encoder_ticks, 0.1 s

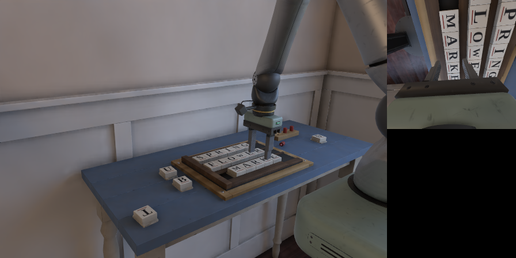R joints -20 25 -24 133 23 26 -113, 404 -3 870, 0 0 -100, 100 2 0, 54. Torso joints 521. Base. Camera -154 639 1212, 78 -55 -31, -57 -82 1
1815,2329,1780,3562,2308,2342,765,54,521,0,0,2048

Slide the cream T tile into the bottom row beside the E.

1707,2318,1783,3560,2288,2352,881,54,521,0,0,2048
